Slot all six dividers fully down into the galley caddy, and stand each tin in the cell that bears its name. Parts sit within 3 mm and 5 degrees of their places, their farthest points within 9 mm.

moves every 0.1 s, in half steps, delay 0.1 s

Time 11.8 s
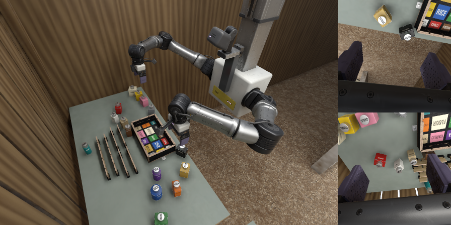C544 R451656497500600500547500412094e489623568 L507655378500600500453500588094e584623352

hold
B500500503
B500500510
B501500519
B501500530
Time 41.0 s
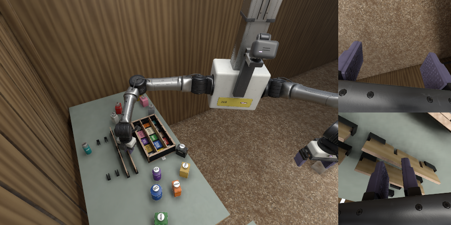C544 R439717399500600500594500466024e450656478 L639655343500600500400500508094e703623392

R484500481500460500500
R485498479499460502500
R485498479498460501500e502488476 Le500500500
R485500479498460499500
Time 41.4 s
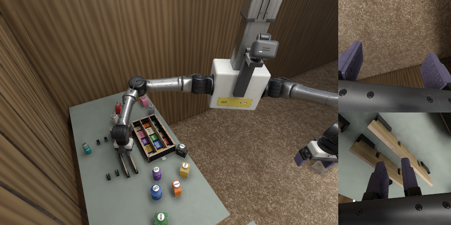C544 R436717395500600501600500491024e450655473 L639655343500600500400500508094e703623392

R483498479500462500500
R484502481502462501500
R485504479500460500500
R486510482500460500500
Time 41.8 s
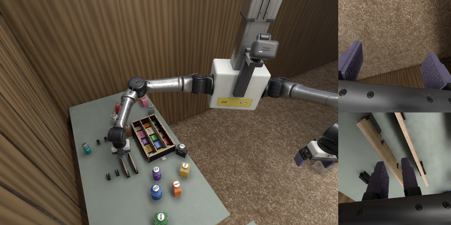C544 R432717390500600500597500523024e451653468 L639655343500600500400500508094e703623392

R489512487500464500500
R494508492500478500500
hold
hold
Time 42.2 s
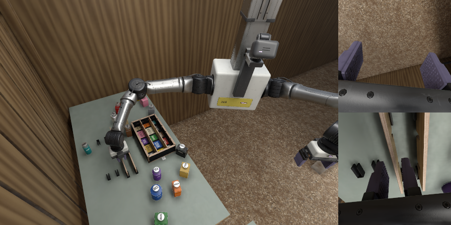C544 R430718387500600500589500546024e451653464 L639655342500600500400500508094e703623392

hold
R500508500499498502500
R500518500
R499528502
R499532502
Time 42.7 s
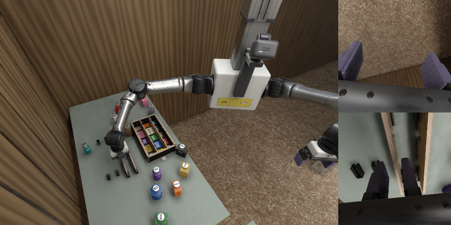C544 R430720387499600500588500547024e451653463 L639655342500600500400500508094e703623392

R500532500
R501528498498500499493
R500520500
R500512500500500500476
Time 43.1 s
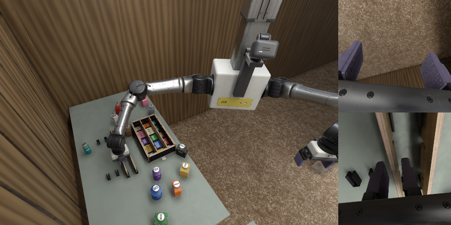C544 R430727387500600500588500547024e452654462 L639655343500600500400500508094e703623392

R500506500
R500504500
hold
hold
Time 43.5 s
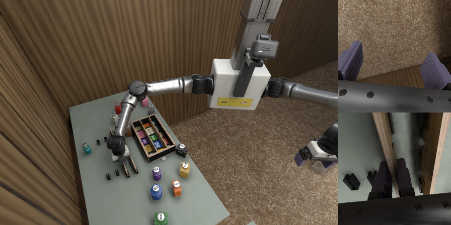C544 R430728387500600500588500547008e452655461 L639655342500600500400500508094e703623392

hold
hold
hold
R500476500
R500450500500504500500
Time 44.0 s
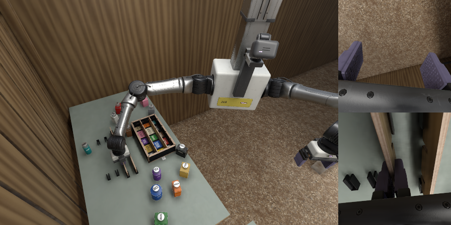C544 R430728387500600500588500547005e452655461 L639655342500600500400500508094e703623392

R500438500500514500500
R504440501498524499500
R513446506498532499500
R522450512500536500500
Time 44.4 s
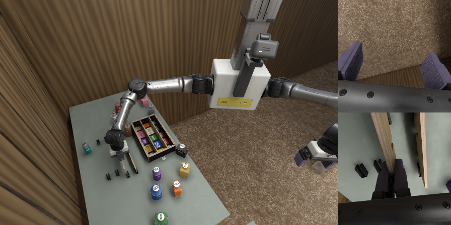C544 R430717387499600499592501538005e451653465 L639655342500600500400500508094e703623392

R531458516500536500500
R539466518499536498500
R544476522499536498500
R548482523498536499500
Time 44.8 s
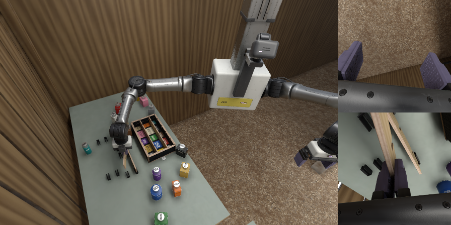C544 R437707391500600498600501509005e450653471 L639655342500600500400500508094e703623392

R549488525500536500500
R551492526500538500500
R552496524498538499500
R550500523498536499500
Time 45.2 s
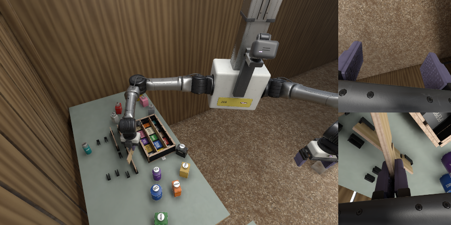C544 R448705396499600498598501482005e450655478 L639655342500600500400500508094e703623392

R551502526499536498500
R551500526501536498500
R551500526500538500500
R549500525500538500500
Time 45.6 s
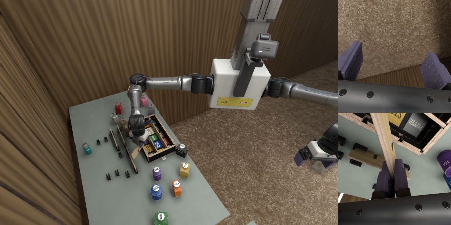C544 R457705401499600497592500460005e450657484 L639655343500600500400500508094e703623392

R549500525498536499500
R551500526498536499500
R551504526500536500500
R551506526500536500500
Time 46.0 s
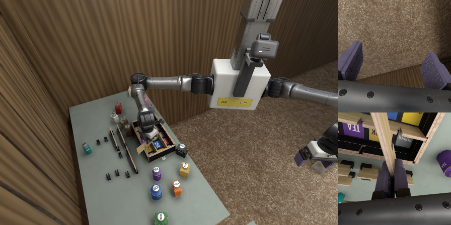C544 R468705407497600497578500437005e450658488 L639655343500600500400500508094e703623392

R549508525500538500500
R547510525498536499500e502508507
R541516519498532499500e504510501
R529522514500526500500
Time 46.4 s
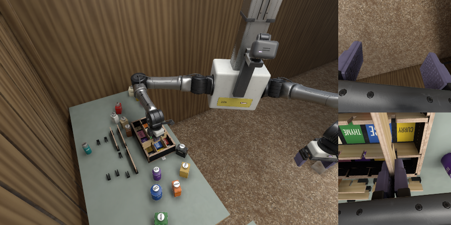C544 R478707412496600497559500419005e451659489 L639655342500600500400500508094e703623392

R517514507500514500500
R505508503
hold
hold
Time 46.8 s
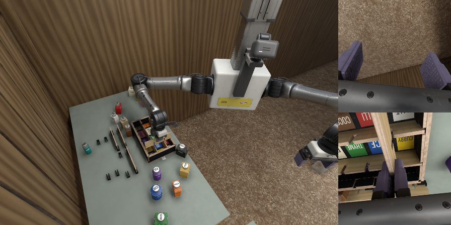C544 R483710414496600497549500413005e451660489 L639655342500600500400500508094e703623392

R498508499
R498518499500502500500
R501516502
R505510503
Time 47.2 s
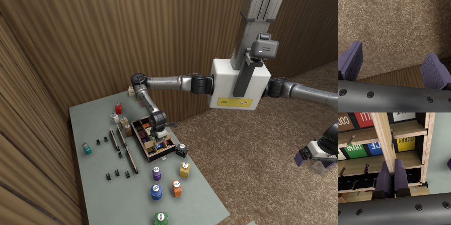C544 R482712414496600497548500412005e451660489 L639655342500600500400500508094e703623392

R505512503
R502518501
R498522499
R494526498
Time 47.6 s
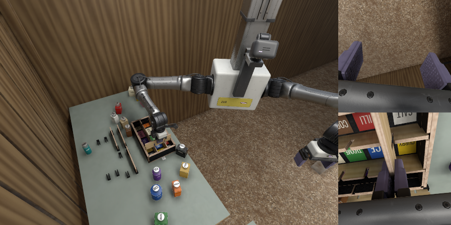C544 R483715414496600498548500412005e451660489 L639655342500600500400500508094e703623392

R495526497499504502500
R497524497499506502500
R501516498500508500500
R503510503501506498500
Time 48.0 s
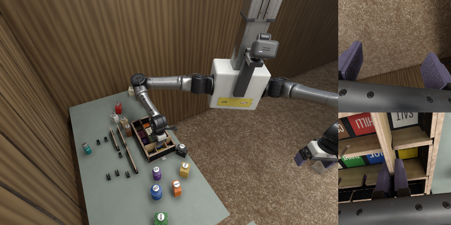C544 R482720414497600498546500411005e451659488 L639655343500600500400500508094e703623392

R503510503503500497500
R503512503503494495500
R499514502503496495500
R498518501503502497500
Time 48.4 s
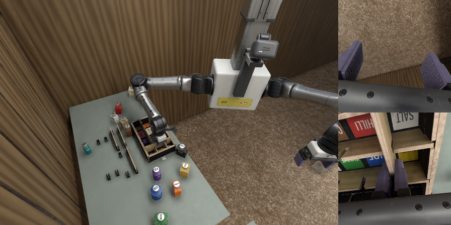C544 R483721414499600499547500412005e450659488 L639655342500600500400500508094e703623392

R498526499
R498530499
R498526501
R498520499
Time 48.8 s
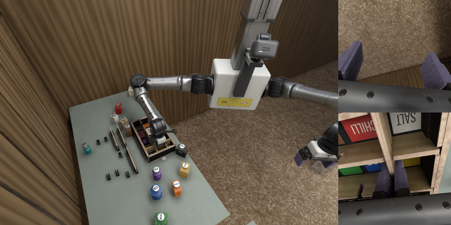C544 R482725414499600500546500411005e450659486 L639655343500600500400500508094e703623392

R498512499
hold
hold
R498508501500500500515
R498506499
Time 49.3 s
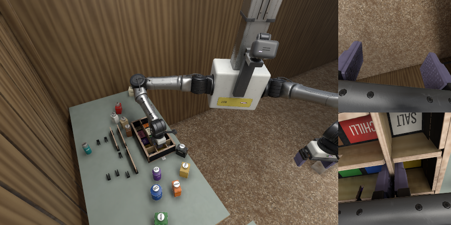C544 R482726414500600500546500411005e450659486 L639655343500600500400500508094e703623392

R498504499
hold
hold
R500500500
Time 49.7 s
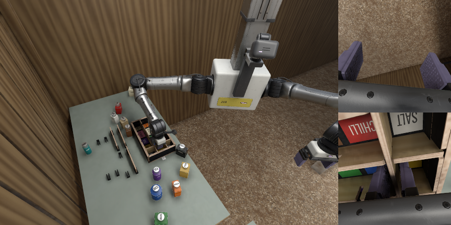C544 R482727414500600500546501411020e450659486 L639655343500600500400500508094e703623392

hold
hold
R500472500
R500440500
R500412500
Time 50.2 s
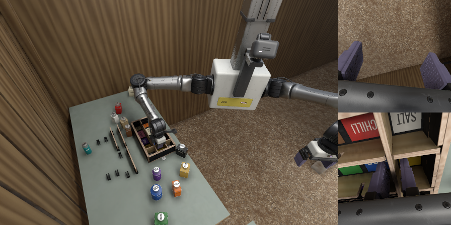C544 R482723414500600500546500411020e450659486 L639655342500600500400500508094e703623392

R500402500
R500412500
R500434500
R500464500e502506499
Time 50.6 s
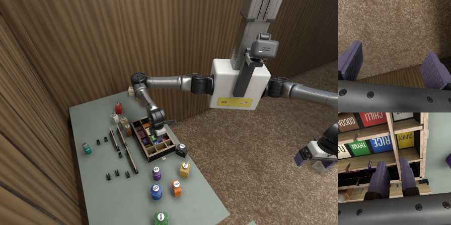C544 R482705414500600500546500411020e451659489 L639655342500600500400500508094e703623392

hold
hold
hold
B500500498
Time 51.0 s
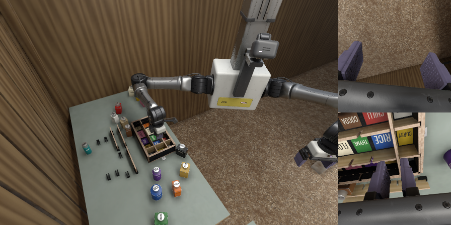C544 R482702414500600500546500411020e451659489 L639655343500600500400500508094e703623392

B500500489
B500500472
B500500456
B500500450
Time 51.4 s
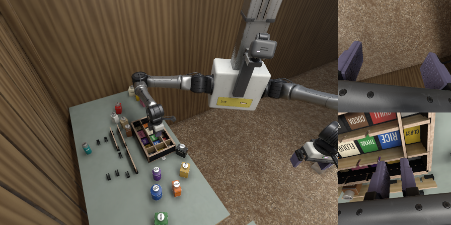C544 R479702420500600500541500409020e451659494 L632655341500600500401500513094e700623389

B500500456
B500500473
hold
hold
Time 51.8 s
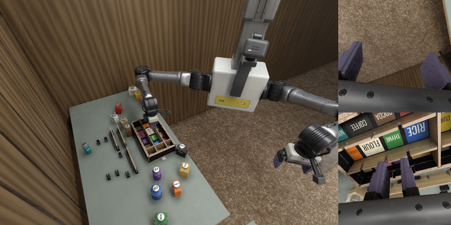C544 R472702434500600500531500405020e453659513 L616655339500600500403500524094e687623377

hold
hold
hold
hold
